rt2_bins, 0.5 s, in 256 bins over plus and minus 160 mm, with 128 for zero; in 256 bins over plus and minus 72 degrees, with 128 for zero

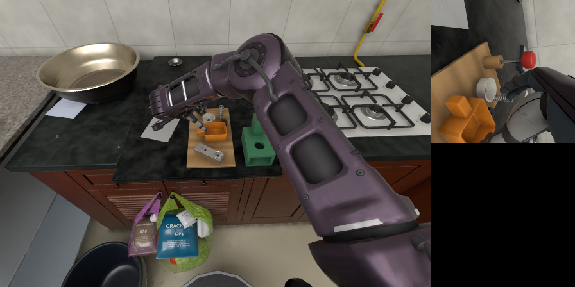R 604 -64 92, -5 -57 -82, 100 -9 0, 66, tips 13 2 106, 20 82 106, 5 80 105, -9 34 55, -18 33 50. Base. Head -11 50. Camera 127 -16 541, 63 -12 -77, -19 -98 0

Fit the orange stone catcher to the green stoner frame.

0 125 121 96 129 128 128 21 128 120 126 128 130 127 128 132 128 128 128 128 128 128 129 128 128 128 128 128
